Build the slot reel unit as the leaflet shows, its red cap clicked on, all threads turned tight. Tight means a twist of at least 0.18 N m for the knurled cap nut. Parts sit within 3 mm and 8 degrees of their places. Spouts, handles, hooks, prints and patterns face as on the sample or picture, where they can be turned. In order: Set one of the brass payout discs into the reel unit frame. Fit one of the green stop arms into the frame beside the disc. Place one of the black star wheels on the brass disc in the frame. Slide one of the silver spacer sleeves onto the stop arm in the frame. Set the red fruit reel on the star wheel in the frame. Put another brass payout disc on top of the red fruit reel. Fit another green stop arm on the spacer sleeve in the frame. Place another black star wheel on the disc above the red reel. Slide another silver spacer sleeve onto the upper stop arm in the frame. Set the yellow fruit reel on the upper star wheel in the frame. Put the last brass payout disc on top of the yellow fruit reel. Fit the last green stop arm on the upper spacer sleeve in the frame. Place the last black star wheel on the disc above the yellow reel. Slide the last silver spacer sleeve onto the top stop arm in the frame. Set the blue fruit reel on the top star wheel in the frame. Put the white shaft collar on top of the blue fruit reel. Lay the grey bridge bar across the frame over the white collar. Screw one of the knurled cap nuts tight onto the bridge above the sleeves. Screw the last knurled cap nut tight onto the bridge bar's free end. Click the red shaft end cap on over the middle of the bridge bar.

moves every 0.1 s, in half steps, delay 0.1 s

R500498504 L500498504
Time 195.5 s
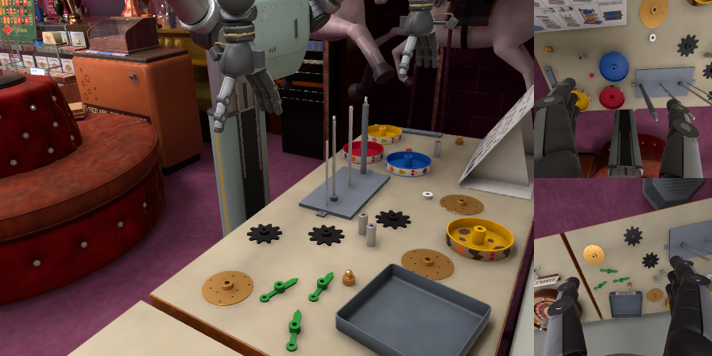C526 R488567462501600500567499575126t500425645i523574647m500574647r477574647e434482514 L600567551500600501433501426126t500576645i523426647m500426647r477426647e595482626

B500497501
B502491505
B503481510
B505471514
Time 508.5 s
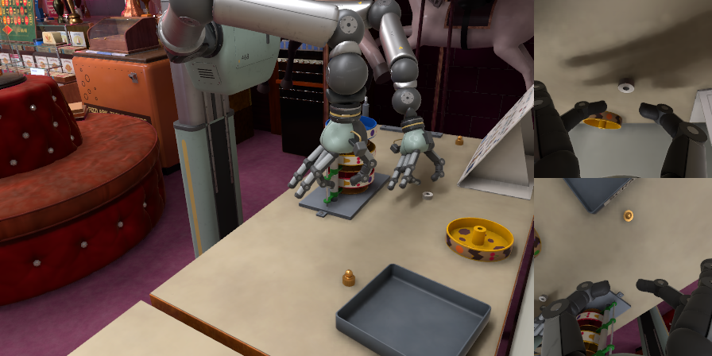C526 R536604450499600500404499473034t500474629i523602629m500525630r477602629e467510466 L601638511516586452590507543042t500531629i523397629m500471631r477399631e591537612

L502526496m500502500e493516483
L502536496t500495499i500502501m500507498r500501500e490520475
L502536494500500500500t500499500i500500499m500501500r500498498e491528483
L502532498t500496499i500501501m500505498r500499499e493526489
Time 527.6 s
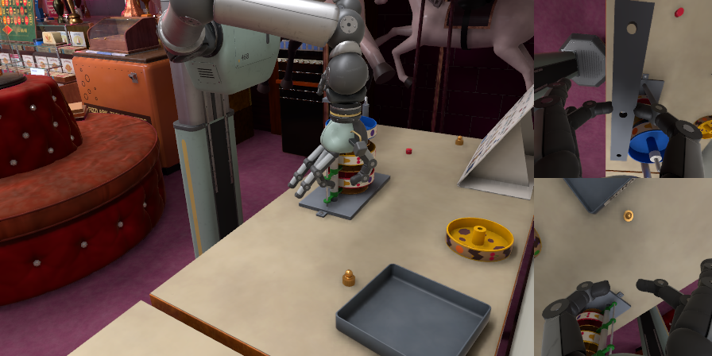C526 R536604450499600500404499473034t500474629i523602629m500525630r477602629e467510466 L555587571500600501582501443025t500523628i523421645m500480630r477422645e583492639

L468466405e469482411
L471468413e468486423
L478472426e469490433
L491484443e478498448
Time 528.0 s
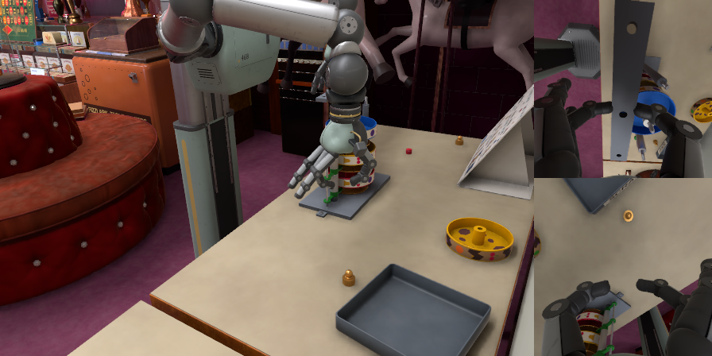C526 R536604450499600500404499473034t500474629i523602629m500525630r477602629e467510466 L549580551500600501583500444025t500523628i523421645m500480630r477422645e577487620

L503500460e489506465
L512510475e496510476
L515512487e501510486
L510506497e502506494
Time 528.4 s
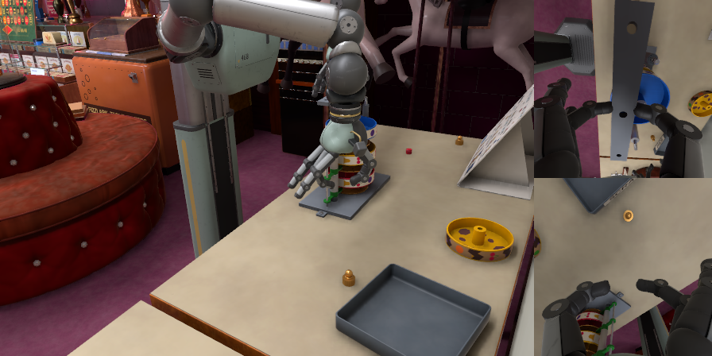C526 R536604450499600500404499473034t500474629i523602629m500525630r477602629e467510466 L550581542500600501583500444025t500523628i523421645m500480630r477422645e573487611

L504502502
hold
hold
hold
hold
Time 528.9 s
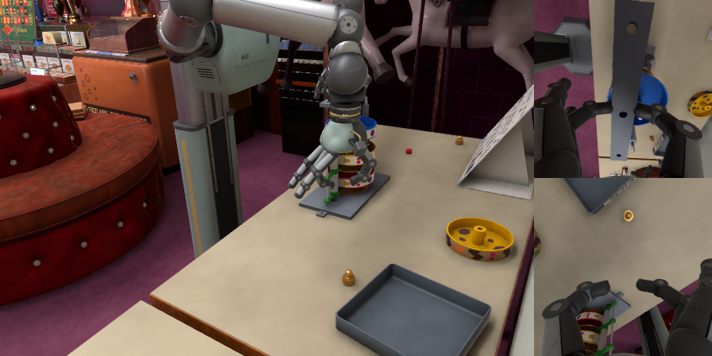C526 R536604450499600500404499473034t500474629i523602629m500525630r477602629e467510466 L551582541500600500583500444025t500523628i523421645m500480630r477422645e573488610

hold
hold
L500498506
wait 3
L503500490
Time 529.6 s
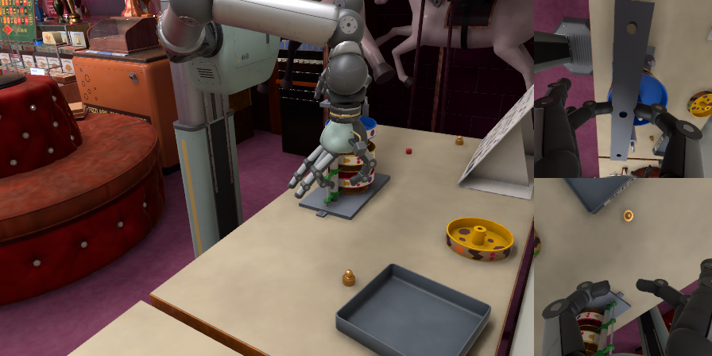C526 R536604450499600500404499473034t500474629i523602629m500525630r477602629e467510466 L551582542500600500583500444025t500523628i523421645m500480630r477422645e574488611

L506502476498502502500
L507504464
L509506459
L509508467498502500500
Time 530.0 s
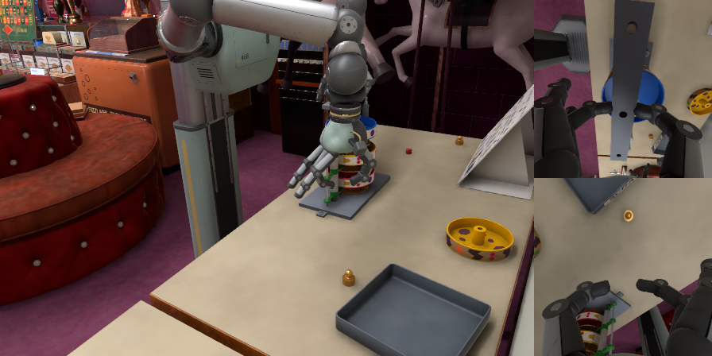C526 R536604450499600500404499473034t500474629i523602629m500525630r477602629e467510466 L552583537499600500582500443025t500523628i523421645m500480630r477422645e573489607

L504510480
L501504492
hold
hold
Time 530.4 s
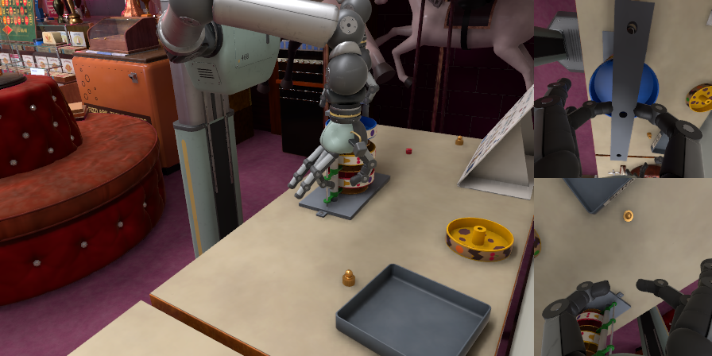C526 R536604450499600500404499473034t500474629i523602629m500525630r477602629e467510466 L554585531499600499581500442025t500523628i523421645m500480630r477422645e571491602

hold
L500498504
L500502504
L500506502
L500508502
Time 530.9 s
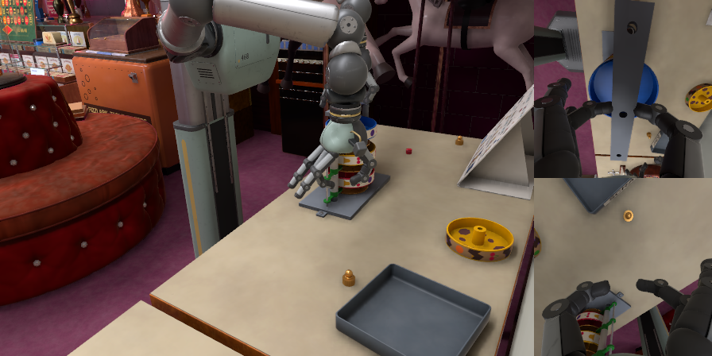C526 R536604450499600500404499473034t500474629i523602629m500525630r477602629e467510466 L554586531499600499582500442025t500523628i523421645m500480630r477422645e571491603

L500508504
L500508504
L500508504
L500506504
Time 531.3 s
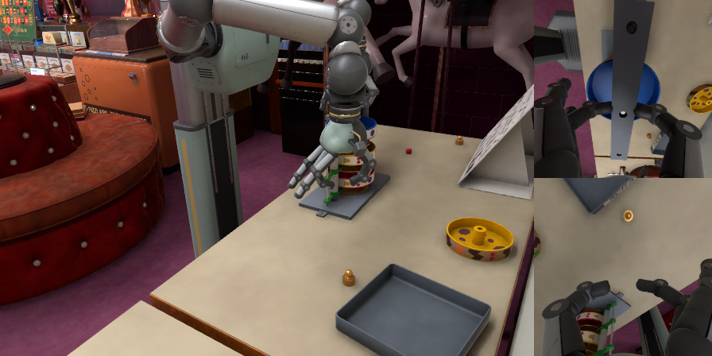C526 R536604450499600500404499473034t500474629i523602629m500525630r477602629e467510466 L554588531499600499582500442025t500523628i523421645m500480630r477422645e572492602

L500504504
hold
hold
hold
L500502504
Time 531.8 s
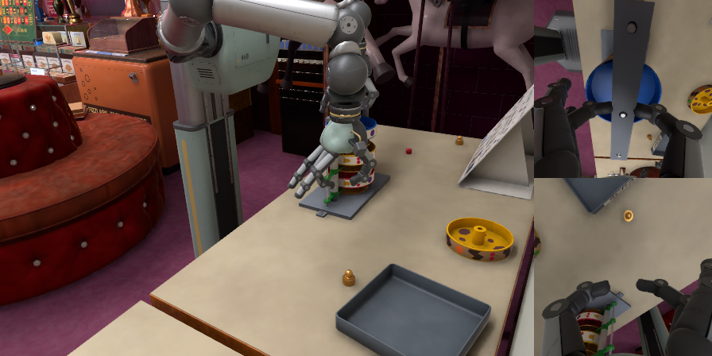C526 R536604450499600500404499473034t500474629i523602629m500525630r477602629e467510466 L554589531499600499582500442025t500523628i523421645m500480630r477422645e572493602

L500508504
L500510504
L502512504
L500512506
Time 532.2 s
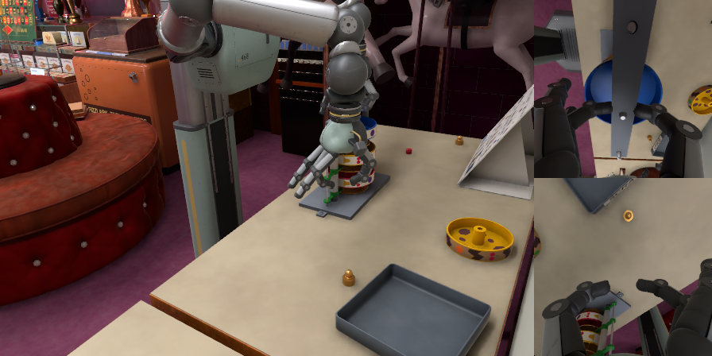C526 R536604450499600500404499473034t500474629i523602629m500525630r477602629e467510466 L554590531499600499582500442025t500523628i523421645m500480630r477422645e573494601

L500512506500500502500
hold
hold
hold
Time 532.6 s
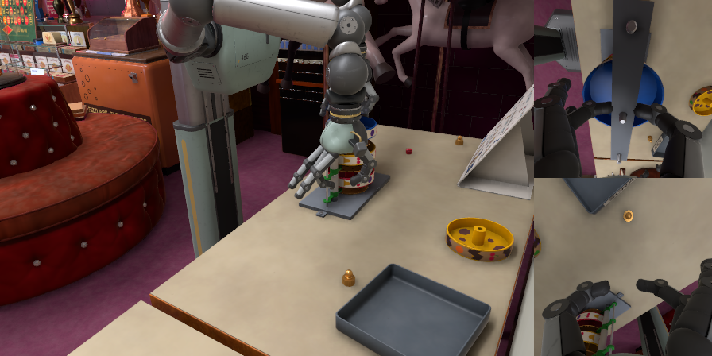C526 R536604450499600500404499473034t500474629i523602629m500525630r477602629e467510466 L554592531499600499582500442025t500523628i523421645m500480630r477422645e573495601

L500500504500498500500
L500498504500496500500
hold
hold
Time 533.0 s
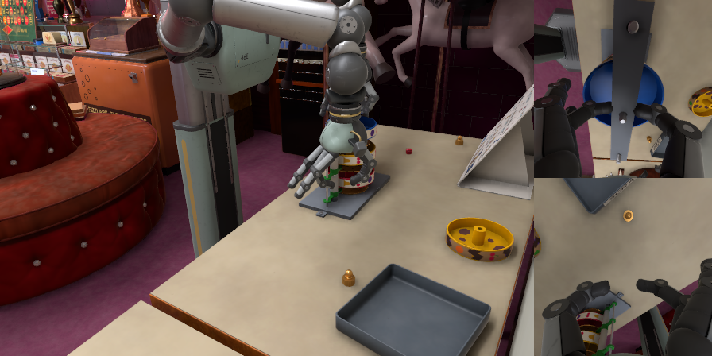C526 R536604450499600500404499473034t500474629i523602629m500525630r477602629e467510466 L554591531499600499582500443025t500523628i523421645m500480630r477422645e573495601

L500498504500504500500
L500498504500506500500
L500498504498506500500
L500498504498502500500
